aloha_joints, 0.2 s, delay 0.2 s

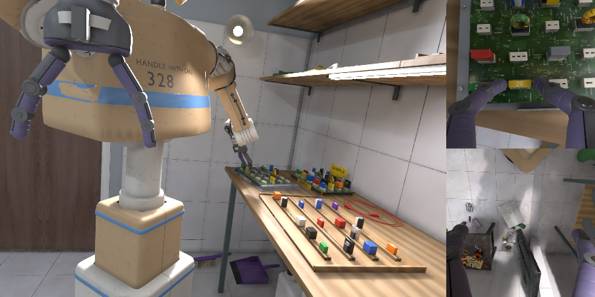R joints 150 59 -121 143 -81 34 129, 241 -341 1139, 0 0 -100, 76 64 0, 126, tips 0 -74 146, 0 74 147. L joints 21 27 115 87 55 -88 -31, 10 720 858, 30 42 -86, 80 -60 -1, 32, tips 0 24 145, 0 -25 146. Torso joints 590. Base. Camera 546 -554 1204, -47 86 -19, 86 49 11
[0.365, 0.465, 2.006, 1.524, 0.957, -1.534, -0.546, 0.26, 0.000, 0.024, 0.145, 0.000, -0.025, 0.146, 2.621, 1.033, -2.116, 2.499, -1.410, 0.595, 2.243, 1.00, 0.000, -0.074, 0.146, 0.000, 0.074, 0.147, 0.590, 0.000, 0.000, 0.000]

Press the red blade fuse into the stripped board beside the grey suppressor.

[0.196, 0.350, 1.722, 1.707, 1.118, -1.745, -0.357, 0.31, 0.000, 0.028, 0.146, 0.000, -0.027, 0.147, 2.620, 1.032, -2.117, 2.497, -1.410, 0.595, 2.242, 1.00, 0.000, -0.074, 0.146, 0.000, 0.074, 0.147, 0.590, 0.000, 0.000, 0.000]
